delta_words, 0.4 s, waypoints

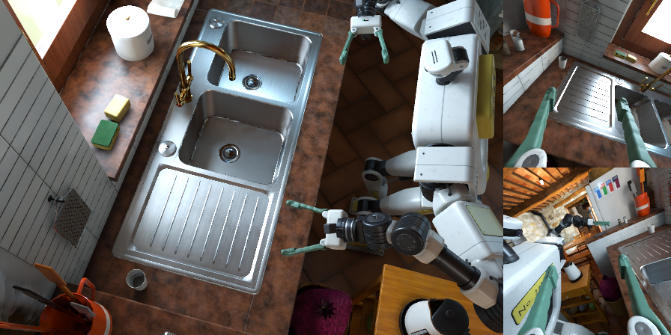R 418 1184 959, -13 7 -99, -95 28 15, 124. L 156 1221 392, -84 51 18, 12 -15 98, 124. Camera 1539, 4 90 43, 100 -4 0

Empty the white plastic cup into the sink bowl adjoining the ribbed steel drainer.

R down 38 L right 1 down 38
